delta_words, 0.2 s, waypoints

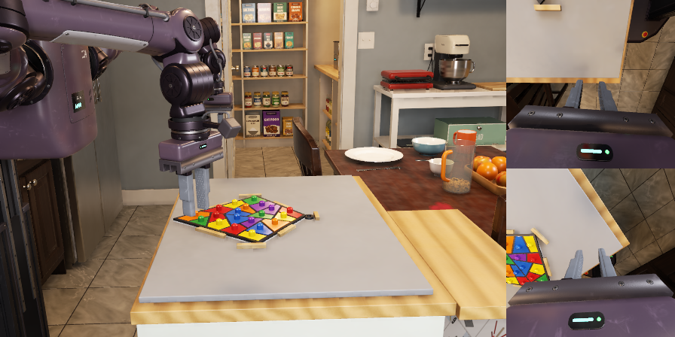R -105 289 771, 1 100 0, -55 1 -84, 27. L -119 290 1333, 0 100 0, -100 0 7, 27. Base. Camera 443, -1 28 96, 100 2 0

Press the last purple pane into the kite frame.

R left 6 down 1 near 15 tipleft 1 L right 0 B500500500
